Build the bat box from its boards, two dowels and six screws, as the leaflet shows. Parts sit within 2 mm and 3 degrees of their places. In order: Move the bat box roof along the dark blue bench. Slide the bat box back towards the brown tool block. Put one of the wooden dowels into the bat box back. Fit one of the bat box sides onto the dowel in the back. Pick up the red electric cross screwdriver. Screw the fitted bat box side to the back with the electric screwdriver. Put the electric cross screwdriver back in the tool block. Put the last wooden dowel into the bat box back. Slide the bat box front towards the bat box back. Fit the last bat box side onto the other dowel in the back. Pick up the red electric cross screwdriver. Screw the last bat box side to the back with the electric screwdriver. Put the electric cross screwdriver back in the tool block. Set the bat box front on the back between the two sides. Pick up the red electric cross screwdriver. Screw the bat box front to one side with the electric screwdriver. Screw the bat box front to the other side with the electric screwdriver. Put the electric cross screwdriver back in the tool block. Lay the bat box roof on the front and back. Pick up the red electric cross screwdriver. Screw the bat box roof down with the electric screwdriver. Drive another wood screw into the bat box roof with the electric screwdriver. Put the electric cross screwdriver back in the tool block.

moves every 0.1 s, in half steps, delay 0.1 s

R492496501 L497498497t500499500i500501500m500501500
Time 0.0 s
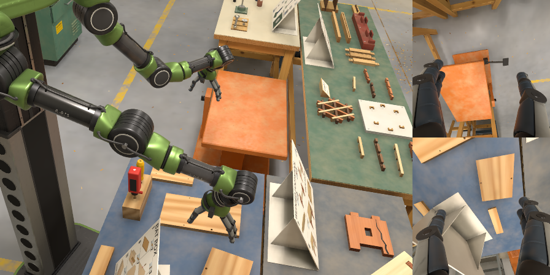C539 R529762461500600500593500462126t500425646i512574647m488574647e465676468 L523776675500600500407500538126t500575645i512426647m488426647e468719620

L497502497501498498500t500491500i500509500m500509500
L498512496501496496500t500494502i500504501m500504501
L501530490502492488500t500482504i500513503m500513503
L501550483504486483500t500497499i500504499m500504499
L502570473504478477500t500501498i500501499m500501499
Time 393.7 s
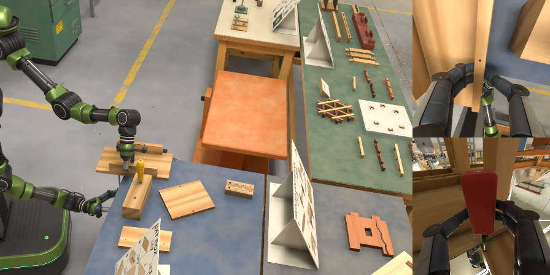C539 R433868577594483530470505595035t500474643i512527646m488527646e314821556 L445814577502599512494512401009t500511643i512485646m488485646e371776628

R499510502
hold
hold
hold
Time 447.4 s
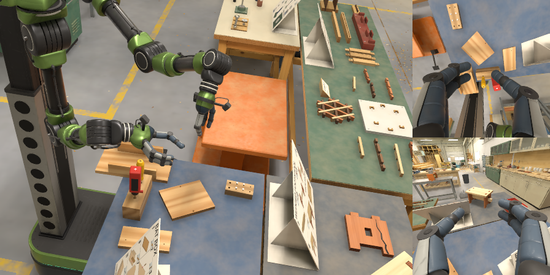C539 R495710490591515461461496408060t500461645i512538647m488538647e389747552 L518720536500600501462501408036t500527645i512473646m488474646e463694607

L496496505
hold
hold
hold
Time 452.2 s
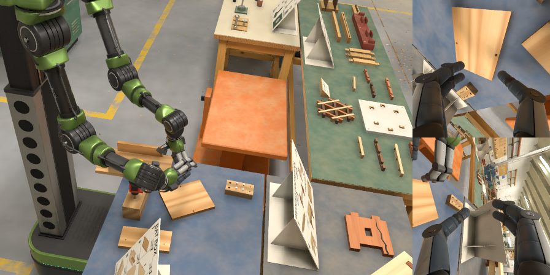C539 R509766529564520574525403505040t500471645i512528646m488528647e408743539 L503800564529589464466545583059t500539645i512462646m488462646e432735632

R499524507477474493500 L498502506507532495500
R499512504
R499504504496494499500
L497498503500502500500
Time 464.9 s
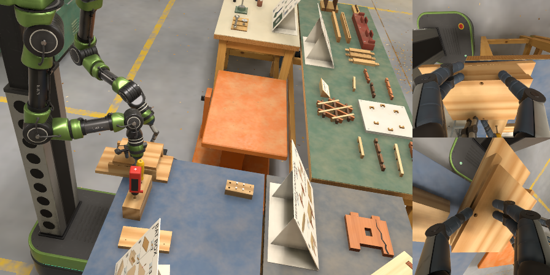C539 R449803576481593532454462580034t500477645i512528646m488528647e368745550 L457806617498600491597499475061t500540645i512462646m488461646e379742686

R499460504t500499500
R501454508t500496501 Lt500499500m500501500
R501452511t500495501
R501456514t500495501
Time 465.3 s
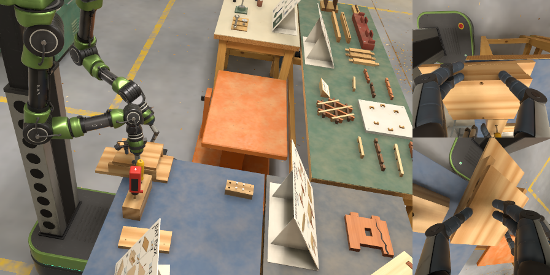C539 R449797577481593532454462580036t500474645i512528646m488528647e369745550 L457806617498600490597499475061t500540645i512462646m488462646e379742686

R499470510 Lt500499501
R500484506
R499494502
hold
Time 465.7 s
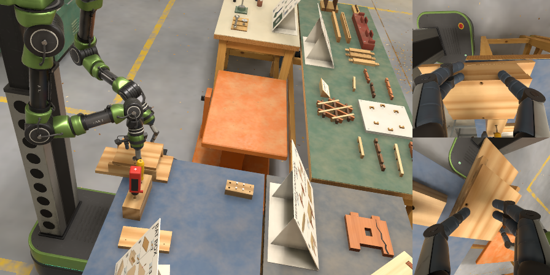C539 R449793579481593532454462580039t500471646i512528646m488528647e370745550 L457806617498600490597499475060t500539646i512462646m488462646e379742686

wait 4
Lm500501500
R500502497 L498500499
hold
hold
hold
L498502499
L500504500
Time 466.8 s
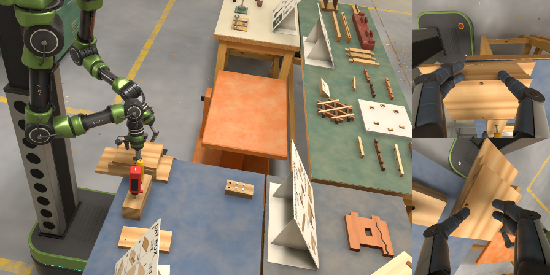C539 R449793578481593533454462580039t500471646i512528646m488528647e370745550 L457806617498600490597499475060t500539646i512462646m488462646e379742686

L500508500
L499512502t500500499
L499516502500502500500
L500514500
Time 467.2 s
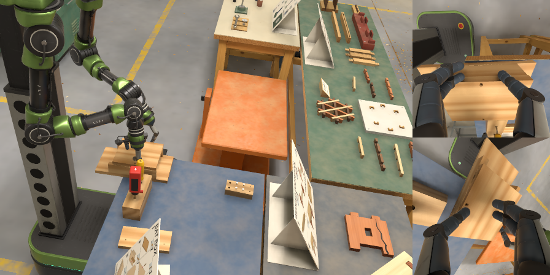C539 R449793578481593532454462580039t500471646i512528646m488528647e370745550 L457808617498600490597500475060t500539645i512462646m488462647e379742686

L498510499
L498504496
L497502495
Lt500500501
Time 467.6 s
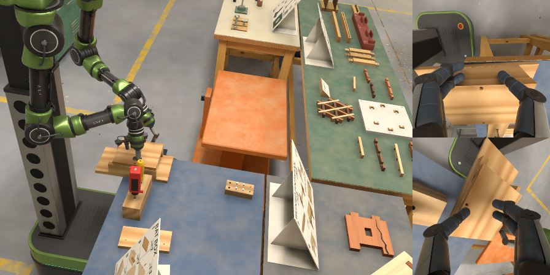C539 R449793578481593532454462580039t500471646i512528646m488528647e370745550 L457809617498600490597499475060t500539645i512462646m488462647e379742686

L498500496
L498500496m500499500
hold
hold
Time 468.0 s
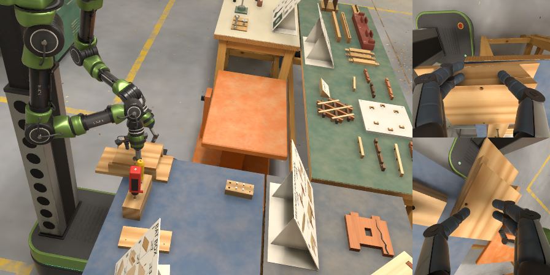C539 R449793578481593532454462580039t500471646i512528646m488528647e370745550 L457810616498600490597499475060t500539646i512462646m488462646e380742686

Lt500501500
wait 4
L500500500t500505500i500496500m500495500
L500500503t500506500
L500498506t500507500m500495500
L501496508m500499500
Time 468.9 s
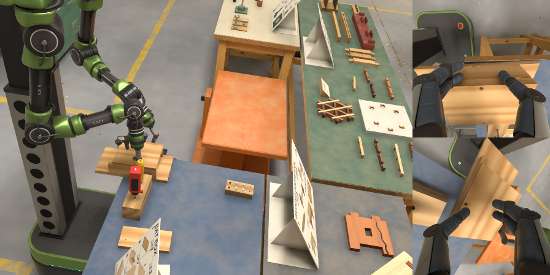C539 R449793578481593532454462580039t500471646i512528646m488528647e370745550 L457810616498600490597499475067t500542646i512459646m488458647e379742685

L501486508
L499474507t500499500m500501500
L499460504t500498500
L497450503t500497500
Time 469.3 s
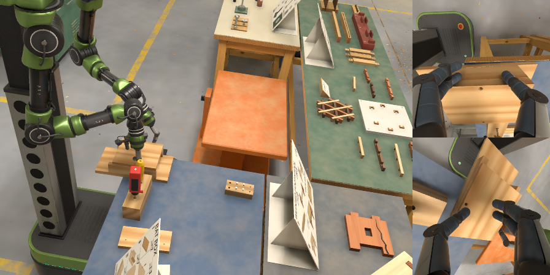C539 R449793578481593533454462580039t500471646i512528646m488528647e370745550 L457807618498600490597499475070t500545646i512458646m488457647e378741686

L499454502
L497464500t500499500
L498478499
hold
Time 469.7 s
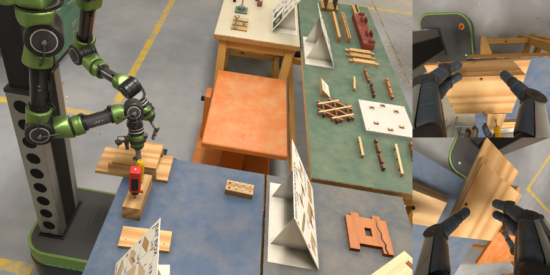C539 R449793578481593533454462580039t500471646i512528646m488528647e370745550 L457800618498600490597499475068t500543646i512458646m488458647e378741686

L500496500
hold
hold
hold
R496494507503498500500t500492500i500508500m500508500 L509488489496502499500
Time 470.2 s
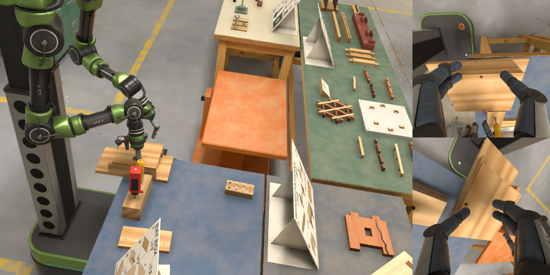C539 R449793578481593532454462580039t500471646i512528646m488528647e370745550 L457800618498600490597499474068t500543646i512458646m488458647e378741686

R491488516509496502500t500491500i500509500m500509500 L522474474491502498500
R483474533519490506500i500508500m500508500 L544464448487500500500
R477464546528486508500 L559464430486498501500
R472454560536480510500 L559470427486496501500
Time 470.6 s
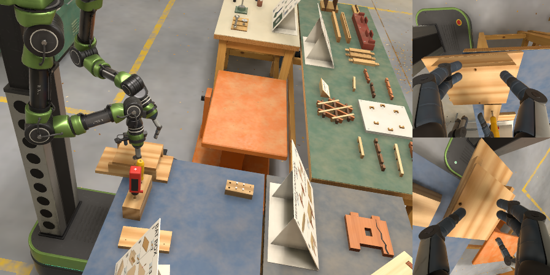C539 R447790583477589539451455575056t500463646i512536646m488536647e370745550 L463795611498599485597498474068t500543646i512458646m488458647e382743681

R469450568541478511500 L550478438487496500500
R467448569542478512500 L530486462490496499500
R470450566539480510500 L514492480
R473460553532484509500
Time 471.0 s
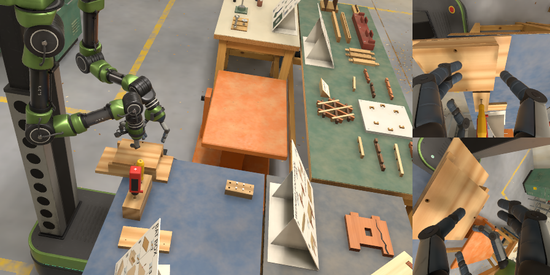C539 R442782594467577554447437557057t500462646i512537646m488537647e370745550 L470792603498598479597496476068t500543646i512458646m488458647e388745676

R480470539523488507500
R489482522
hold
hold
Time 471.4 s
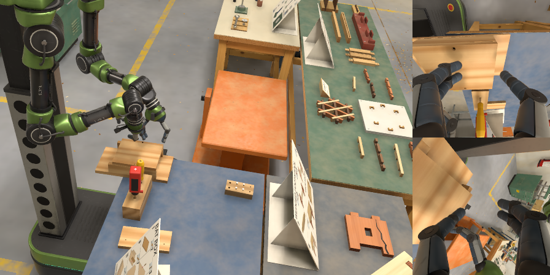C539 R440778599461571559446431548057t500462646i512537646m488537647e371745551 L470792603499598479597496477068t500543646i512458646m488458647e388745676

hold
R497500500501500498500
hold
hold
